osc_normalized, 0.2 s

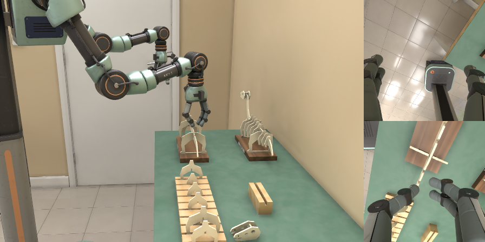R 541 -276 170, 4 0 -100, 100 3 4, 15, tips 0 -17 145, 12 15 147, -12 15 146. L 643 253 242, 0 0 -100, 0 -100 0, 126, tips 0 75 145, 12 -74 147, -12 -74 147. Base. Camera -98 -1323 568, 46 83 -30, 88 -48 1

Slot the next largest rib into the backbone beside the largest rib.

[-0.164, -0.303, -0.025, -0.003, -0.017, 0.210, 0.75, 0.000, 0.000, 0.000, 0.000, 0.000, 0.000, 0.000, 0.000, 0.000, 0.001, -0.002, 0.000, 0.000, 0.000, 0.000, -1.00, 0.000, 0.000, 0.000, 0.000, 0.000, 0.000, 0.000, 0.000, 0.000, 0.000, 0.000, 0.000]
